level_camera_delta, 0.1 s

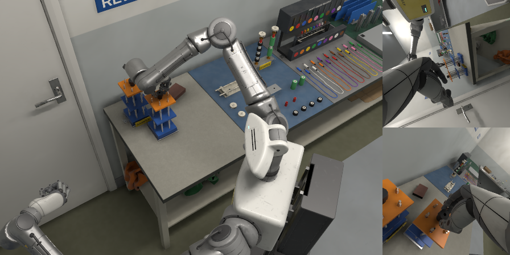R -129 1107 1088, -1 100 0, 73 0 68, 24, tips 15 30 134, 26 70 135, 7 70 135, -11 46 60. L -474 1102 621, -30 34 89, -95 1 -32, 8, tips 17 -33 122, 18 -69 124, 7 -46 80, -11 -43 71. Base. Camera 1362, 1 78 63, 100 -1 0

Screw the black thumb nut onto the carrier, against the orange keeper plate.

R500501499500507499485t497510497i499494498m500497499r500499500 L500500501500500500499t500500500i500500500m500500500r500500500 B500500500
